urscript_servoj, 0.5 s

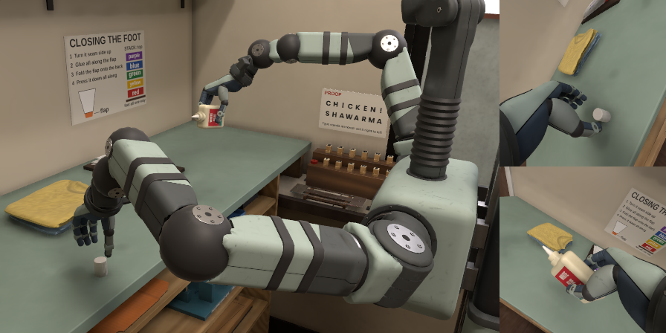R joints 158 19 23 86 13 -36 3, 582 -142 1034, -1 41 -91, 100 -1 -1, 23, tips 13 17 105, 18 54 106, 3 53 105, -11 52 103. L joints 112 49 85 85 67 -2 -71, 593 251 866, 1 0 -100, -94 34 -1, 48, tips 13 -9 105, 17 -69 105, 3 -70 105, -11 -70 102. Torso joints 536. Base. Camera 15 841 1331, 39 -85 -35, -90 -43 4
servoj([2.7616, 0.3399, 0.3951, 1.5025, 0.2190, -0.6352, 0.0544]) # right
rq_move(181) # right
set_thumb([0.013, 0.017, 0.105]) # right
set_index([0.018, 0.054, 0.106]) # right
set_middle([0.003, 0.053, 0.105]) # right
set_ring([-0.011, 0.052, 0.103]) # right
servoj([1.9506, 0.8527, 1.4828, 1.4895, 1.1651, -0.0283, -1.2320]) # left
rq_move(103) # left
set_thumb([0.013, -0.009, 0.105]) # left
set_index([0.017, -0.069, 0.105]) # left
set_middle([0.003, -0.070, 0.105]) # left
set_ring([-0.011, -0.070, 0.102]) # left
set_torso([0.536])
set_base([0.000, 0.000, 0.0000])

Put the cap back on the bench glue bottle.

servoj([2.7627, 0.3405, 0.3950, 1.5024, 0.2191, -0.6362, 0.0544]) # right
rq_move(229) # right
set_thumb([0.013, 0.033, 0.102]) # right
set_index([0.017, 0.045, 0.103]) # right
set_middle([0.004, 0.048, 0.104]) # right
set_ring([-0.010, 0.049, 0.102]) # right
servoj([1.8746, 0.8849, 1.4466, 1.5490, 1.0721, 0.0313, -1.2172]) # left
